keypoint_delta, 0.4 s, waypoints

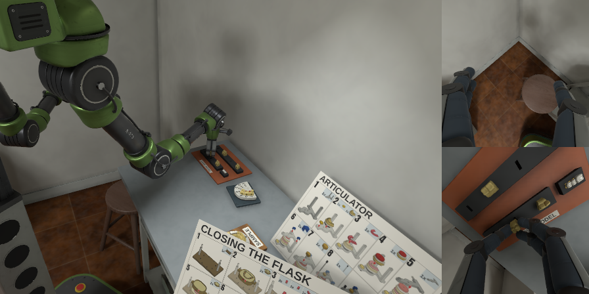R 24 794 1142, 0 100 0, 0 0 -100, 5, tips 0 -12 145, 12 12 147, -12 8 146. L -577 797 1398, 11 80 59, 95 9 -29, 126, tips 0 75 145, 12 -74 147, -12 -74 147. Base. Camera 849, 5 56 83, 100 -9 0

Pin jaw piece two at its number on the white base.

R487482490549496472562489483t500502499i500497499m500500500 L500500500500500500500500500 B500500500
